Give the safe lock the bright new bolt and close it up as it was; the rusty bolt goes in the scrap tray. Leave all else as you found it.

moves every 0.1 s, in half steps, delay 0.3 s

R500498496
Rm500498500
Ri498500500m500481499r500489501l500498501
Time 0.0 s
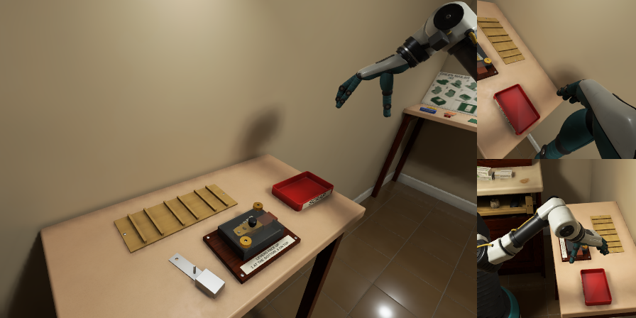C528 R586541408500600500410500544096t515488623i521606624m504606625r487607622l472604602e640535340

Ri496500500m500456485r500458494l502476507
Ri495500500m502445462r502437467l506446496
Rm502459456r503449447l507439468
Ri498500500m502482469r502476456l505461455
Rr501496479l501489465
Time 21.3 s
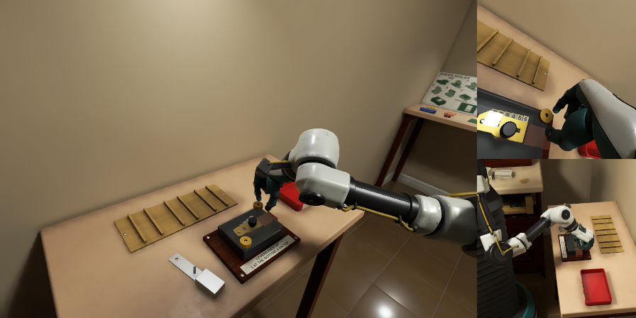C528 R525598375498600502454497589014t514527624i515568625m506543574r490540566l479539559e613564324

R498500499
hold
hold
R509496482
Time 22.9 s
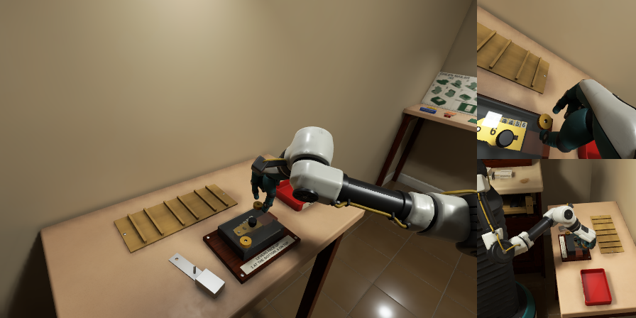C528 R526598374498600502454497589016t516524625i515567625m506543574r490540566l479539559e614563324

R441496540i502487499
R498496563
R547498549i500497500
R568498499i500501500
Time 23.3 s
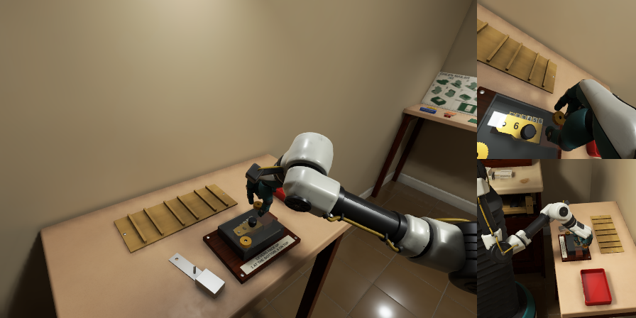C528 R518598372498600502454497589014t514527624i515569625m506543574r490540566l479539559e601572316

R557500453t491507499i500501500
R504498436t489511498
R453498448t497503500
R430496498t498500500
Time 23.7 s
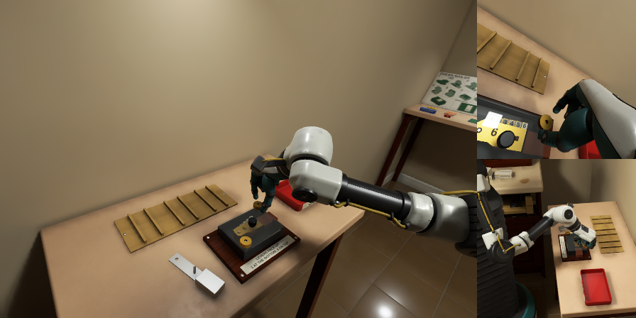C528 R527598374498600502454497589016t517524625i515568625m506543574r490540566l479539559e614563324

R441496540t501499501i502488499
R498496563501498498500t501499500i501491499
R547498549i500498500
R569500497
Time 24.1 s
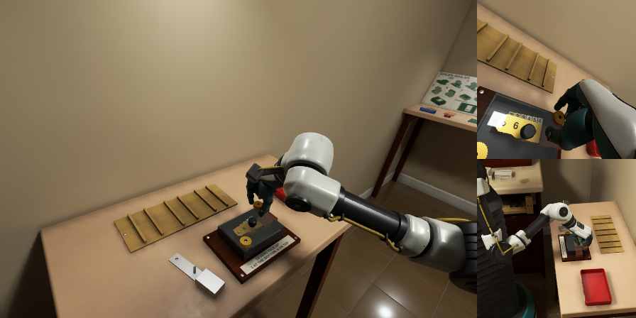C528 R518598372498600502454497589014t514527624i515569626m506543574r490540566l479539559e601572316

R557500453t488508499
R504498436t489511498
R453496448t498503500
R430496498t500499500
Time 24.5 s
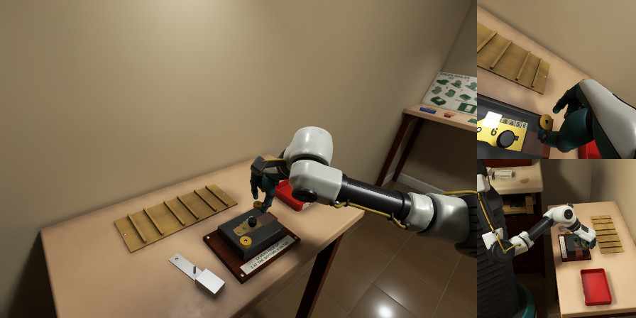C528 R527598374499600503454497589016t517524625i515567626m506543574r490540566l479539559e614563324

R439498539i502488498
R496498562t501499500i501491498
R548498548i500498499
R568498499i500500501
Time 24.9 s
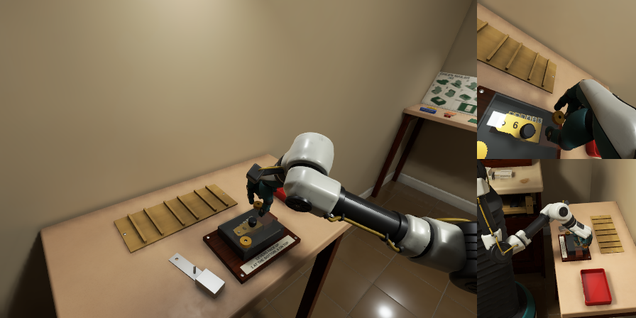C528 R518598373499600503454497589015t515526624i515569626m506543574r490540566l479539559e601572316

R554500454t491508500i500501501
R502498435t491510498
R453496448t498503500
R430496498t498500500
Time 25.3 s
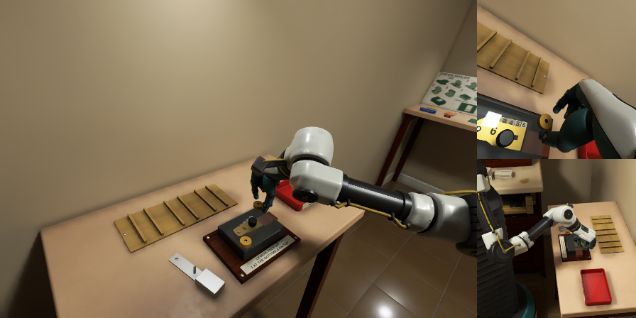C528 R527598374499600503454497589016t517524625i515568626m506543574r490540566l479539559e614563324

R441496540t501499500i502487498
R498496563
R546498551i500498500
R558498514
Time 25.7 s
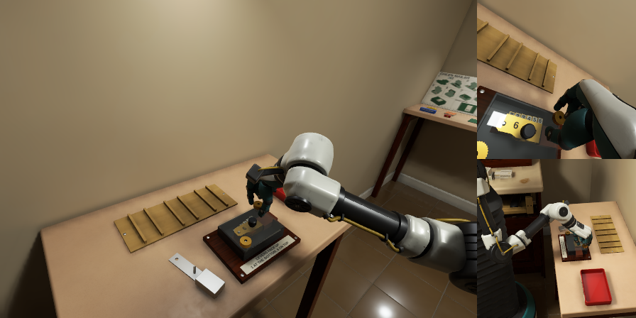C528 R518598372499600503454497589014t514527624i515569626m506543574r490540566l479539559e601572316

R542500482t490504500i500501500
R514500471t482505501
R485498476500498500500t486508499
R478496483t494502499
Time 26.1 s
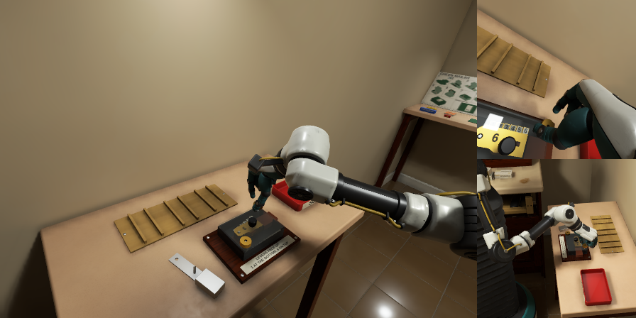C528 R524598376499600503454497589019t524521625i515567626m506543574r490540566l479539559e611564324

Rt499500499
Rt502498500
R499498497
hold
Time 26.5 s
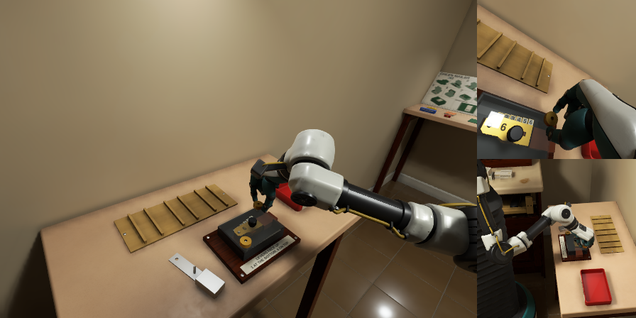C528 R522598373498600503454497589013t513527624i515568625m506543574r490540566l479539559e608568320

Rt501504500i500497500
hold
Rt501505500i500497500
Rt500499500i499499500
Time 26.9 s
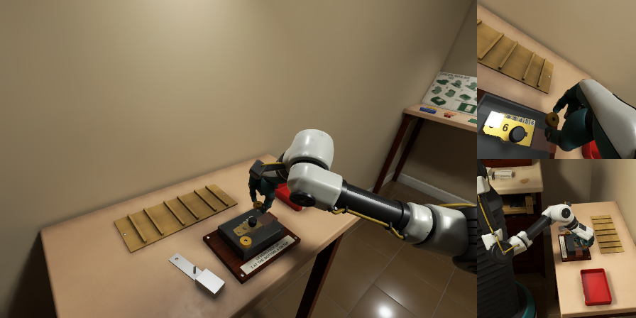C528 R522598373498600502453497588013t515527624i516567625m506543574r490540566l479539559e608568320

Rt500505499i500495499r500500499
Rt501512497i501488497m500500497r500500497l500500497
Rt502517495i503484495
Rm501500497r500500497
Rt502517495i503484495m500500497r500500497l501500498
R497498498i502484495m500500497r500500497l501501498
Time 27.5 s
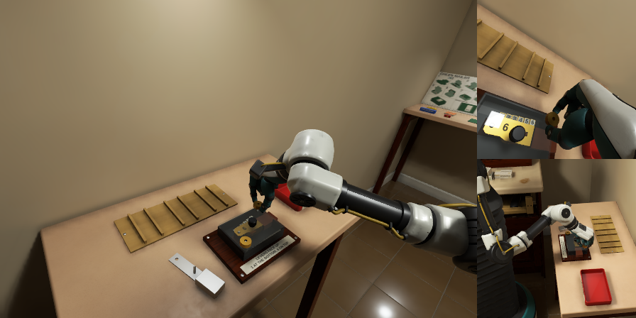C528 R522598373498600502453497588009t515530624i515565625m506543572r490540564l479539558e608568320

R497496498m500500497r500500497l501501498
R497494498m500500497r500500497l500500498
R497492498
R497490498m500500497r500501497l500500498
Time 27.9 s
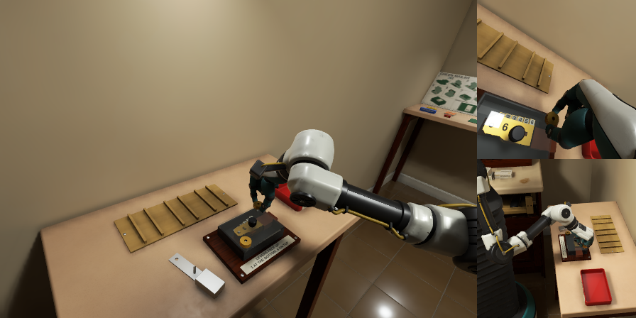C528 R523598373499600502454497589008t515530624i516564625m506543568r490540561l479540555e608568320

R498484499
R500472500
R510464507502502501500m500501498r499501499l500501499
R528464516500508500500t502514496i502487496
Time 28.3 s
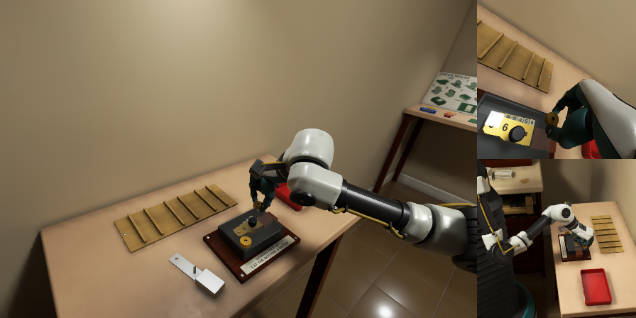C528 R523597373499600502454498589009t515530624i516564625m506543565r491541557l479540552e608568320

R547482530498518499500t501509498i501492498m500501499r499501499l500501499
R563498543498528499500t501507498i501494498m500501500r500502499
R566528545500530500500
R552558534501520498500r500501500
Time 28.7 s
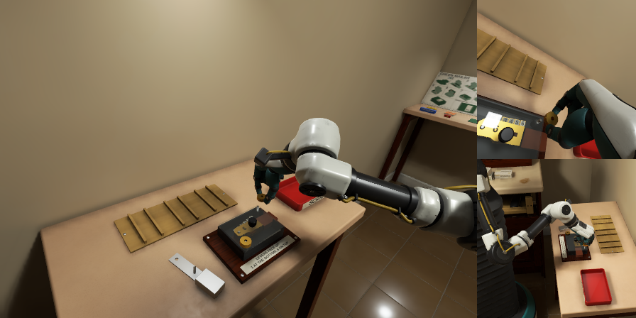C528 R527592377498600503458497591009t515530624i516564625m506544563r490542556l478541552e615559329

R533574519
R513570506
R503552502
R498536499
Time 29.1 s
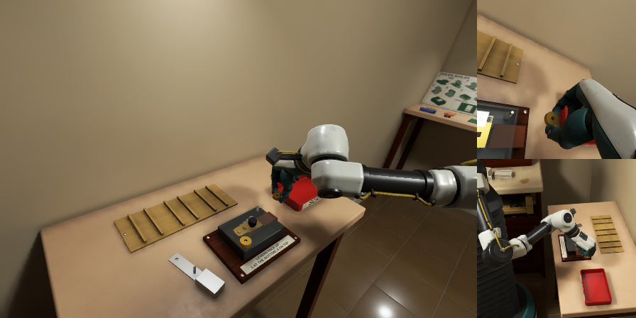C528 R538601384499600502472498596010t515530624i516565625m506545563r490543556l478541551e622553331

R498518499
hold
hold
hold
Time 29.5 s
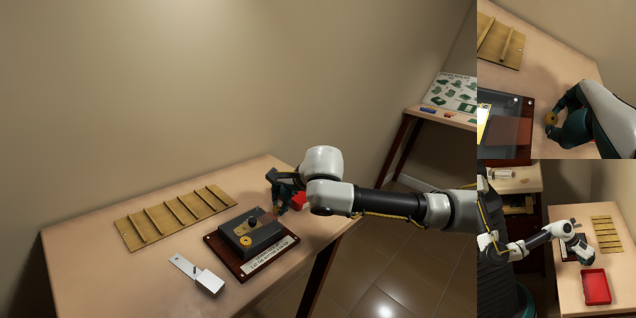C528 R538610384500600503471497596010t515530624i516565625m506545563r490543556l478541551e620559325

Rt500504499i500496499
Rt499500500i500499500
Rt500498500i500502500
R501496498t500496500i500504500
R499482497t500493500i500507500m500499503r500499502l500499501
R498464496m500499506r500500504l501497503
R490442486i499503500m500500506r500499504l500498505
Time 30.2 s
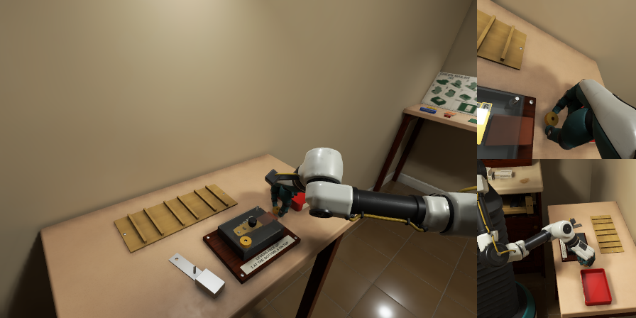C528 R538610384499600503471497596013t515528624i516566625m506545563r490543556l478541551e620559325

R481430474500498500500m500500506r500497504l500499503
R472434455500492500500m500500505r500498504l500500502
R465448444500482500500m500500502r500499505l501500502
R461468439500470500500m500500502
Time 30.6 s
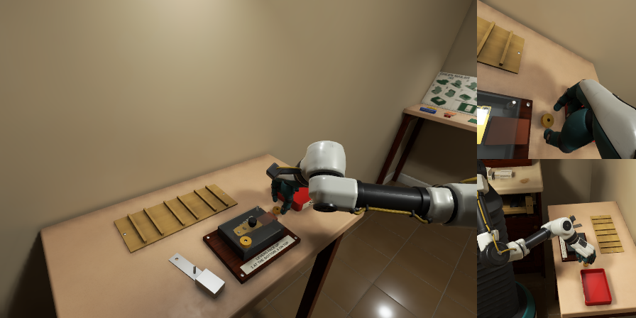C528 R538602383499600503471497596021t515522624i515572625m506544569r490542560l478539555e622554330

R459480438500462500500m500500502l501500502
R455488433500460500500l500500502
R451492425500460500500
R447496416500460500500
